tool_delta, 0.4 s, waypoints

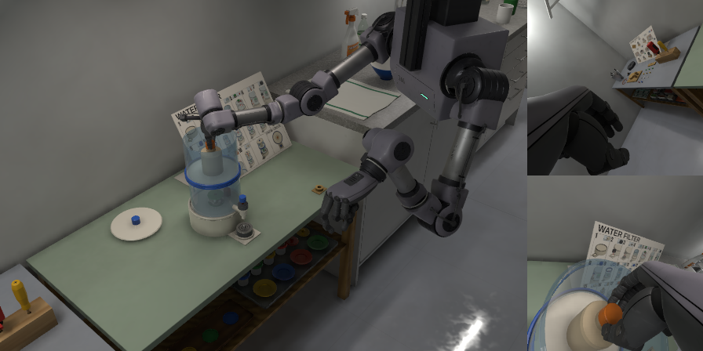R -203 915 1518, 0 100 0, -5 0 100, 24, tips 15 28 124, 22 67 125, 5 67 125, -12 43 56, -28 40 51. L 148 808 953, -15 93 -33, 91 26 32, 24, tips 15 -27 124, 22 -67 126, 5 -66 125, -11 -40 66, -27 -38 59. Base. Camera 1245, -2 57 82, 100 3 0

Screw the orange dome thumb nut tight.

R500500499500500528486t501508498i500495499m500497499r500500500l500500500 L500500500500500500501t500500500i500500500m500500500r500500500l500500500 B500500500
